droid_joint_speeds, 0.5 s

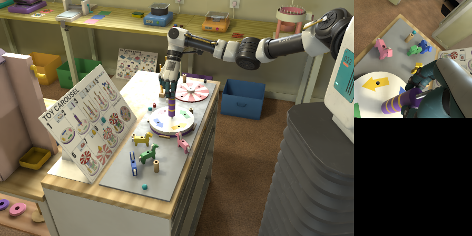R joints 36 47 55 74 -97 -86, 455 -514 966, 3 0 -100, 39 92 1, 22, tips 16 28 124, 24 64 125, 6 66 125, -10 43 55, -22 42 51. Torso joints 449. Base. Camera 560 622 1652, -9 -81 -58, -99 11 0

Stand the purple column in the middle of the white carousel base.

[0.05, -0.05, -0.12, -0.09, 0.01, -0.07, 0.92, 0.000, 0.000, 0.000, 0.000, 0.000, 0.000, 0.000, 0.000, 0.000, 0.000, 0.000, 0.000, 0.000, 0.000, 0.000, 0.000, 0.000, 0.000, 0.000]
